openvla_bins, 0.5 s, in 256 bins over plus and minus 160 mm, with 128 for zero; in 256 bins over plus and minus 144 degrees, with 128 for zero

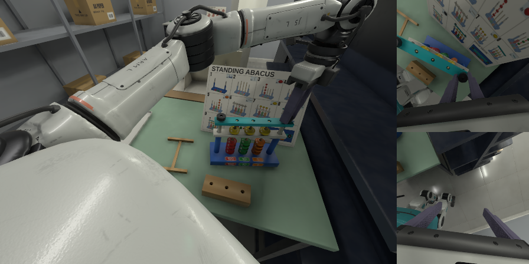R 366 287 -2, 0 72 70, 70 50 -52, 128. L 283 -48 455, 0 72 69, 81 -41 42, 29. Base. Head 46 44. Camera 492, 0 -72 -69

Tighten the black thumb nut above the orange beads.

128 128 128 128 128 128 255 128 128 128 128 168 167 0 128 128 128 128 128
